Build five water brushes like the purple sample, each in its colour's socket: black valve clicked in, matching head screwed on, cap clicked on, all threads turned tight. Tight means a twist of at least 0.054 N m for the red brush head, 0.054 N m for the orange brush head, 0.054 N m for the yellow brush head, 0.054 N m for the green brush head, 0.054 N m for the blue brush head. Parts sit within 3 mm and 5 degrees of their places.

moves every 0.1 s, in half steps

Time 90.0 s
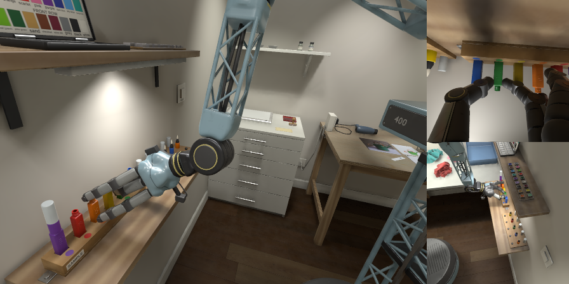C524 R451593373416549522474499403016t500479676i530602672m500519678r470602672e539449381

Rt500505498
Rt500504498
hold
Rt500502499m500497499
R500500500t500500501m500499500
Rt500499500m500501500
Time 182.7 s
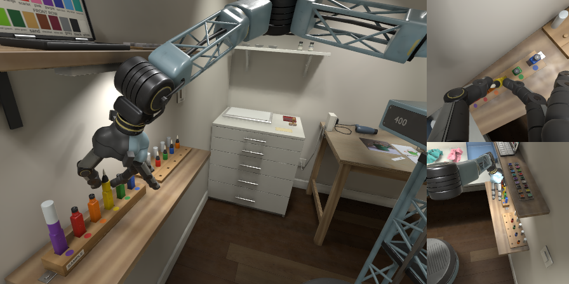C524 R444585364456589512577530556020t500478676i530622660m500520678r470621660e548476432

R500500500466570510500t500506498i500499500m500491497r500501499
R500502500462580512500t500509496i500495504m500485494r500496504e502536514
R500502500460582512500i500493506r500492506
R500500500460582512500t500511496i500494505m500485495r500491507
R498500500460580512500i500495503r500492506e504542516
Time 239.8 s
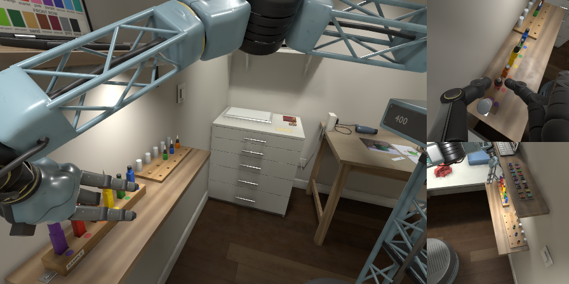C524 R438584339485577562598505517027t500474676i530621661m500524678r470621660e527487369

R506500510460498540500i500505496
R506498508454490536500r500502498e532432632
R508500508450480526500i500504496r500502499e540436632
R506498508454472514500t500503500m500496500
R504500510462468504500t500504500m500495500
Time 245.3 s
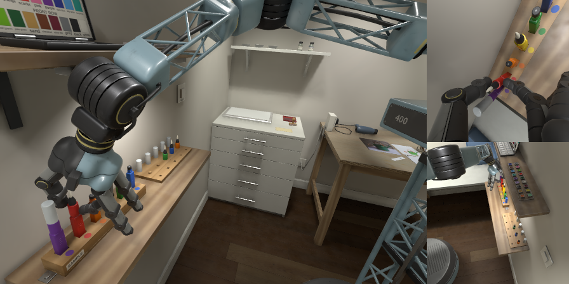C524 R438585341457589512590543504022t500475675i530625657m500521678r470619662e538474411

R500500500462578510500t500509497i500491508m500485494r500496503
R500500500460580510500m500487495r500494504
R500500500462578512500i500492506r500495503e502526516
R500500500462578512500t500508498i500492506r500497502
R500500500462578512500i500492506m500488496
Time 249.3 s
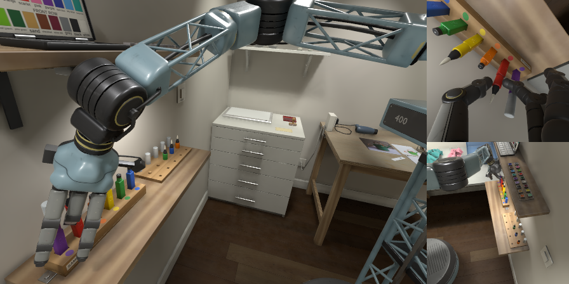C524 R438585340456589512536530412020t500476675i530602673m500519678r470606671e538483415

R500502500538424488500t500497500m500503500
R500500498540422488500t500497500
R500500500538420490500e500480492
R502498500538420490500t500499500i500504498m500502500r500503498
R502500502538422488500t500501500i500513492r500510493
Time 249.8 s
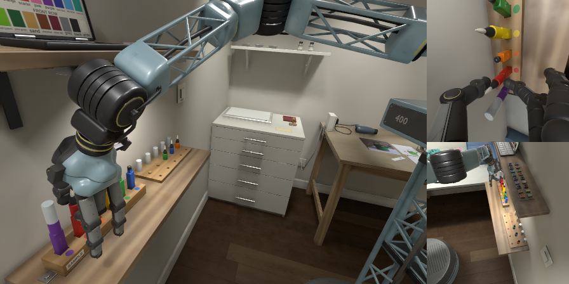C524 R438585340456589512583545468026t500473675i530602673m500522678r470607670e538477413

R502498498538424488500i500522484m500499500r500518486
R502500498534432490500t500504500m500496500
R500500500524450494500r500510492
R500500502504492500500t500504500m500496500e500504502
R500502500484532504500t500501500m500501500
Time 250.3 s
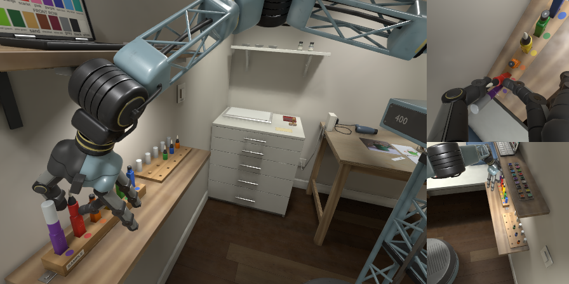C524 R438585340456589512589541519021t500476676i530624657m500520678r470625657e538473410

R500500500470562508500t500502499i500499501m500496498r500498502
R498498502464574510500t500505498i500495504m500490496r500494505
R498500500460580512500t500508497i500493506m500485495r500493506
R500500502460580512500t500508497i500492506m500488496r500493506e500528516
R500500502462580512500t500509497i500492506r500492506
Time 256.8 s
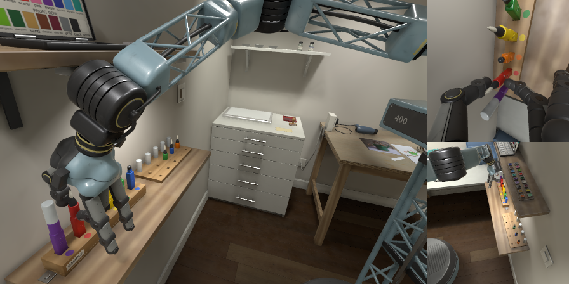C524 R438585340456589512588545483027t500474676i530617663m500524678r470622660e538475411

R502500500534432490500t500504500m500496500r500503497
R500498500526446494500
R500500502516470496500t500504500m500496500
Rt500499500m500500501
Rt500503499i500499501m500495498r500503497
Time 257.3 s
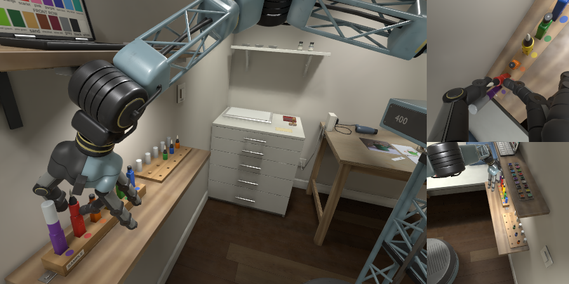C524 R438585340456589513588540526021t500477676i530624657m500521678r470621660e538472409

R500500498498500500500t500505498i500493506m500490496r500499501
Rt500508497m500488495r500494504
Ri500492506r500492506
Rt500508498i500492506m500489497r500492506
Ri500492506r500492505
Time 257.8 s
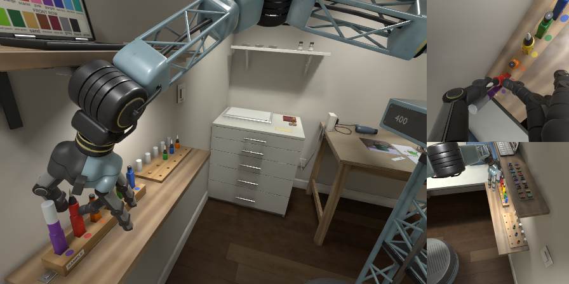C524 R438585340456589512588540526018t500478675i530615665m500519677r470613666e538472409

R500498502494514502500i500492505r500492505e500510506
R500496506484534506500i500492505m500488496r500493505
R500498506472554508500i500492505r500492505
R500498504466568510500t500507497i500492505m500487495r500494503
R500498502462576512500t500508497i500493504r500500499
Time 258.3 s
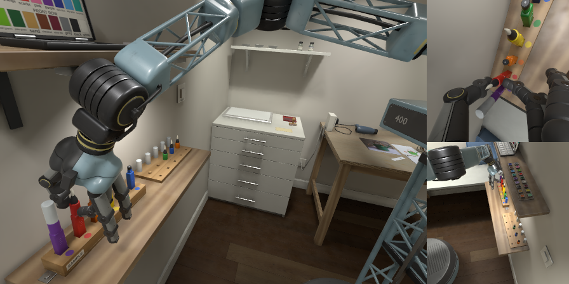C524 R438585341457589512589545489018t500478676i530603673m500519677r470601674e538475412

R500500502462580512500i500496502r500500499
R500500502462580512500i500498501m500488496r500497501e502526516
R500500502462580512500i500498501r500494503
R500500502462580512500r500493503
R502500502462576512500t500506498m500491497r500497501
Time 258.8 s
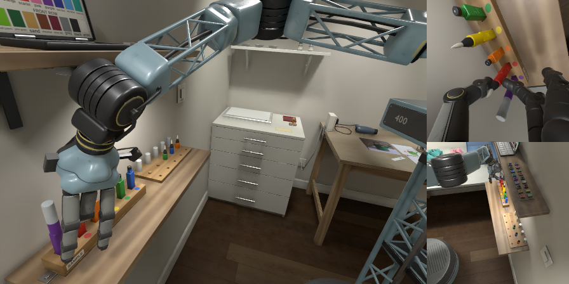C524 R438585341456589512552536423017t500479675i530598675m500518677r470597675e538481415

R502500500466568510500t500501499i500501500m500498499r500502499
R500500500476548508500t500499500m500501500r500505498
R500500500496508502500t500498500
R502500500516468496500t500498500m500502500
R502500500530438492500t500498500m500502500e498480490
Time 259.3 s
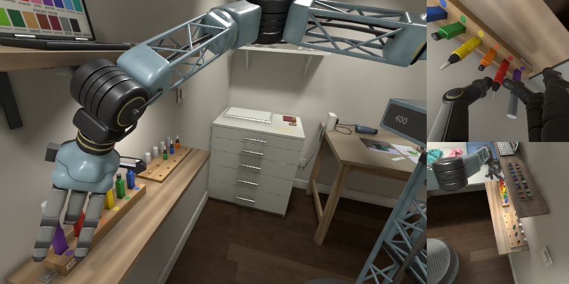C524 R438585341456589512530528409019t500477675i530600675m500520677r470600674e539483416

R500500500538426490500t500497500m500503500
R498500500540422488500e500480490
R500498500540422488500
R502500500538420488500t500498500i500510494r500510494
R500498500538420488500i500512493m500501501r500516490
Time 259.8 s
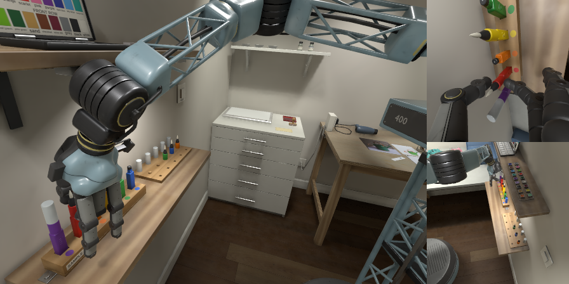C524 R438585341456589512580545461025t500474675i530601674m500523677r470602673e538477413

R500498502538422490500i500519486m500502501r500523484
R500500500536428490500t500503501i500518486m500498501
R500500500530438492500m500496500
R500498498514470496500t500504500m500495500
R500500500494514502500t500505500m500495500e500510506
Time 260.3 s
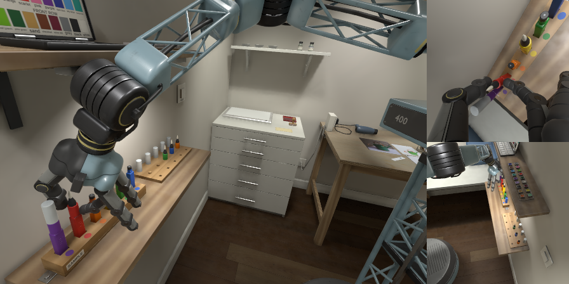C524 R438585341456589512589541521022t500476676i530624658m500521678r470624657e538472410

R500500500476550506500t500503499m500496499
R500502500466570510500t500506498i500496503m500491496r500497503
R500500500462576512500t500509496i500493506m500485494r500493506
R500500498460578512500i500493506r500491508
R500500500460578510500t500510497i500492506m500485495r500492506
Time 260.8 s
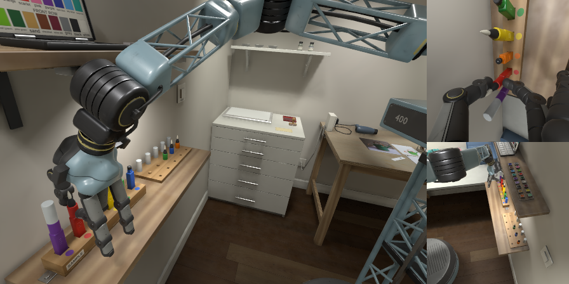C524 R438585341456589512580545459019t500478676i530619662m500520678r470619662e538477413

R500500502462580510500i500492506r500492506e500528512
R498500502462580512500i500492506r500493505
R500502500462576512500t500506498i500496503m500490497r500499501
R500500500466568510500t500501499i500502499m500497499r500504497
R500500500476550508500t500499500i500505496m500501500r500507495
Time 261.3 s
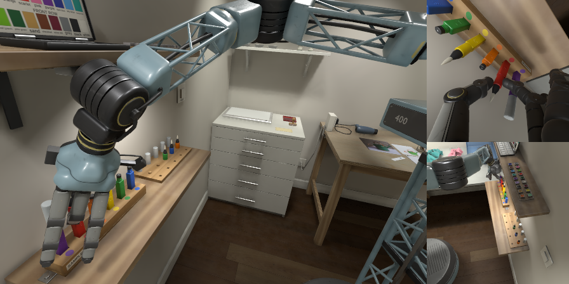C524 R438585341456589512530527408017t500479675i530611668m500519678r470608670e538483416

R500500500498508502500t500498500
R500500500516466496500t500498500i500503497m500501500
R500500500530438492500t500498500i500504497m500502500
R500500500536426490500t500497500i500507495m500503500e500480492
R500500498540422488500t500497500i500504497m500503500
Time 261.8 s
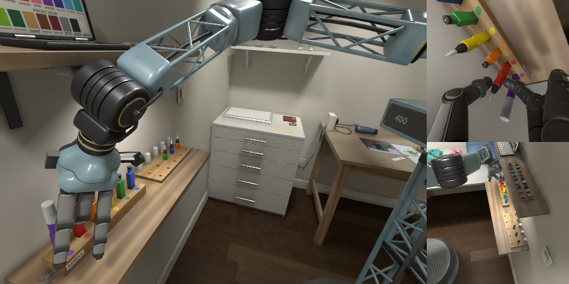C524 R438585341456589512553537424023t500476676i530613667m500522678r470612668e538480415

R500500500540422488500i500505496
R500498500538422488500i500505496r500508494
R500498502538420488500i500509492r500510492
R500498500538420490500e500482492
R502502500536428490500t500503500i500507494m500496500r500508493
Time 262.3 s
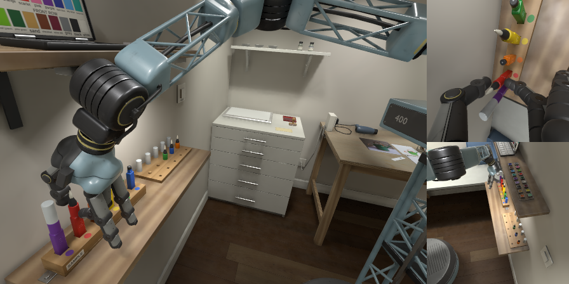C524 R438585341456589512589545491027t500474676i530619662m500524678r470619662e538474412

R500500500532438492500t500504500m500495500
R500498500514470496500t500504500m500495500
R500500500492514502500t500504500m500499500
R500500500474550506500t500502499i500500499m500496498
R500500500466570510500t500504498i500497503m500490496r500499501e500522512
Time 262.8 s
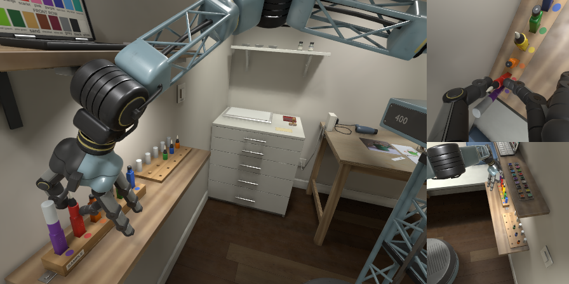C524 R438585341456589512590544504021t500477676i530624658m500521678r470622660e538473411

R500500500462578510500t500507497i500493506m500485494r500495504
R500500500462578512500t500508497i500492506r500492507
R500500500462578512500t500509497i500492506r500491507
R500500500462578512500i500492506m500487496r500492506
R500500500460580512500i500492505r500494504
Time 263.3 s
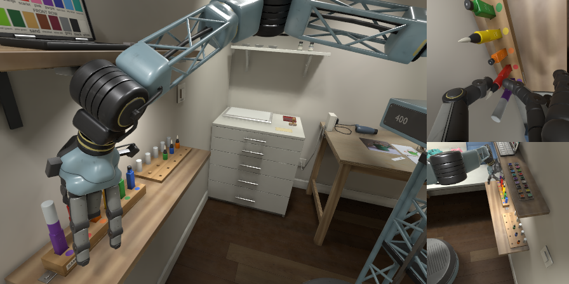C524 R438585341456589512563540434018t500478675i530614665m500519677r470611668e538479414

R500500500462578510500t500505498i500495503m500491497r500499501e502528514
R500500500466568510500t500501500i500502499m500498499r500503498
R500500500476548508500t500499500i500506496m500501500r500506496
R502500500496508502500t500498500
R500500500516468496500t500498500m500501500
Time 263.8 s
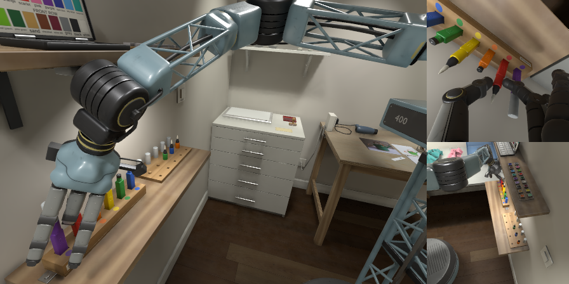C524 R438585341456589512520523405019t500478675i530613666m500520677r470611668e539484416

R500500500532438490500t500498500m500502500
R500500500538426488500t500498500e498480488
R500498500538420488500
R500500500538420490500i500502499m500501500r500503498
R500500500538422490500i500506496m500502500r500507494
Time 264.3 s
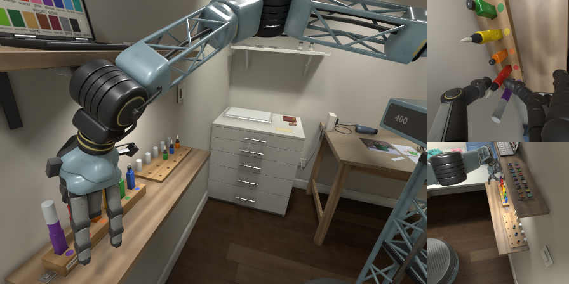C524 R438585341456589512573543447024t500475675i530615665m500522677r470613667e538478414

R500500500540422490500t500499500i500507494
R500498500540422488500t500499501i500507494m500501501r500509492
R502500500536428488500t500502501i500505495m500497501r500510491e500488492
R500498500530438490500t500504501
R500500502514470496500t500505500m500495500r500508493
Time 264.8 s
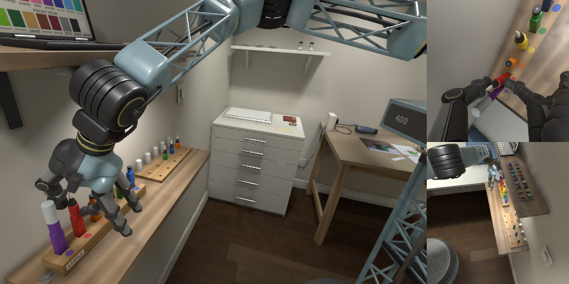C524 R438585341456589512590541516023t500475676i530624658m500522678r470618663e538473411

R500498500492512502500t500501500m500499500
R502502500476550508500t500503498i500499501m500493497r500505496
R500502500466570510500t500507497i500495504m500487495r500499500
R500500498462578512500t500510496i500493506m500484494r500495504
R498498500460580512500i500492506r500492506
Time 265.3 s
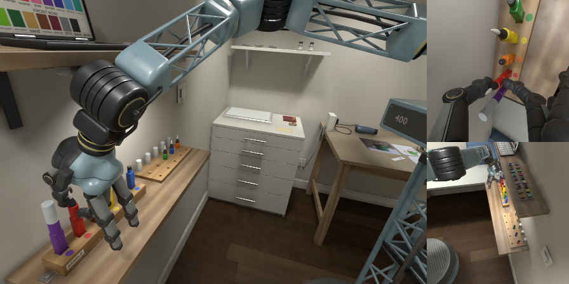C524 R438585341456589512585546474019t500477676i530621660m500519678r470619661e538475412

R500500500460578512500i500492506r500492506
R500500500462578510500i500492506r500492506e502528516
R500500500462578510500i500492505r500492505
R498500500462578512500t500506498i500496503m500490497r500496503
R500502500468568510500t500501500i500502498m500497499r500502499
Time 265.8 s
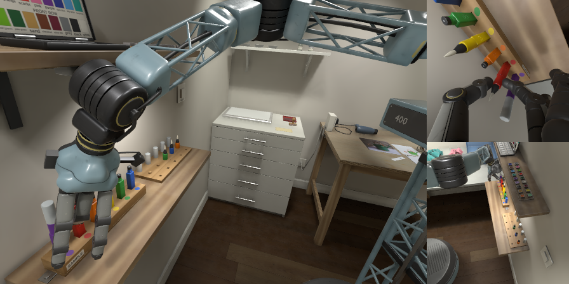C524 R438585341456589512540531414017t500478675i530609668m500519678r470608670e538482415

R500500500476548508500t500499500i500505496m500501500r500505496
R500500500496508502500t500498500r500504497
R500500502516468496500t500498500i500503498m500502500
R500500500530438492500t500498500
R500500498536426490500t500497500m500503500e500480492
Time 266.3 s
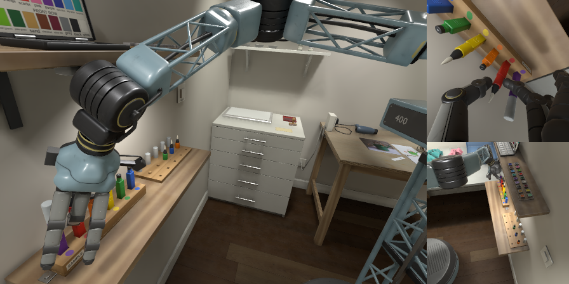C524 R438586341456589512542532415022t500476675i530615664m500521678r470613666e538481415

R500498500540422488500t500498500m500502500
R502500500540422488500
R500500500538420488500i500504498m500502500r500505497
R500500502538420490500i500506496r500508494
R500498502538422490500i500509493m500500501r500510491e500482490
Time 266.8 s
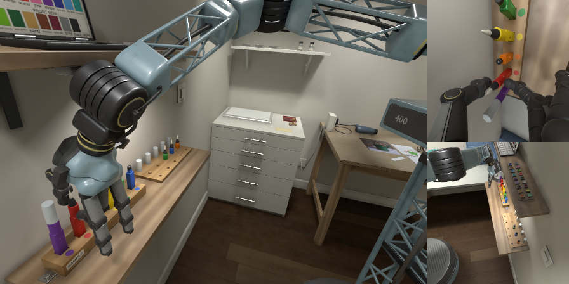C524 R438585341456589512586546476027t500474675i530619662m500524678r470617663e538475412

R502500498536428490500t500503500i500506495m500496500
R500498498532438490500t500504500m500495500
R500498500522458494500m500494500
R500500500510480496500t500499501m500499500
Rt500502499i500498502m500494498r500500501
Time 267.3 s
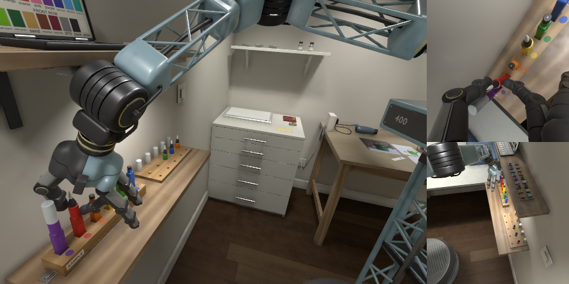C524 R438585341456589512588540526021t500476676i530625657m500520679r470624657e538472409

Rt500506498i500494505m500489496r500497503
Rt500509496i500493506m500486494r500493506
Rt500509497i500493506r500493506
Rt500510497i500492506m500487495r500492506
R500500500496506502500i500492506r500492506
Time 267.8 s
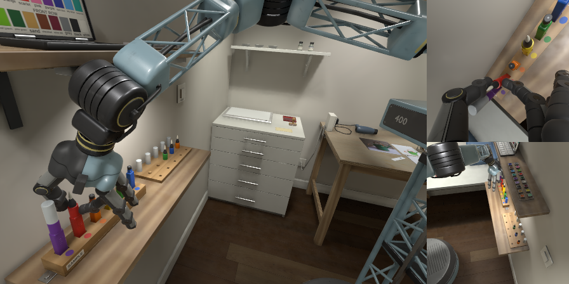C524 R438586341457589512588539526018t500477675i530617664m500518677r470618663e538472409

R500500500488524504500i500492506r500492506
R500502500478544508500t500509497i500492505r500492505
R498502498468562510500i500493504r500492505e500522514
R500502498462574512500i500497502r500492505
R498502500462578512500i500495503r500492505
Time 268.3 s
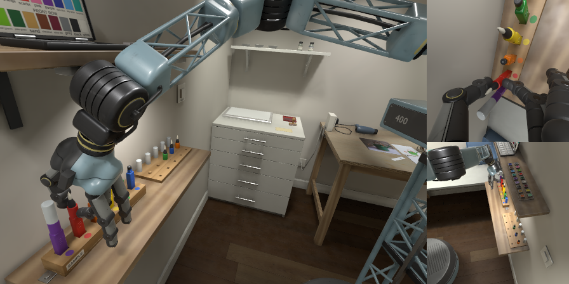C524 R438586341456589512587545481018t500477675i530606671m500519677r470606671e538475412

R498502500462578512500i500495503r500492505
R498502500462580512500i500497501r500494503
R498502502462580512500i500498501e502530516
R498502502462578512500i500498501
R500502502464572510500t500504499i500499501m500494498r500501500
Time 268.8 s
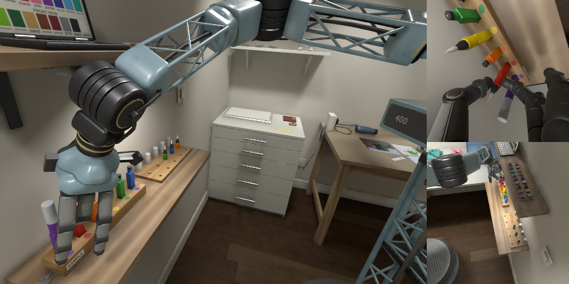C524 R438586341456589513546534418017t500478675i530601674m500518677r470597675e538482415

R500500500470562510500t500499500i500501500m500501500
R500500500484532506500i500501500
R500500500500490500500t500498500m500501500
R500498502514456496500t500498500i500499500m500501500
R500498502522438496500t500497500m500502500
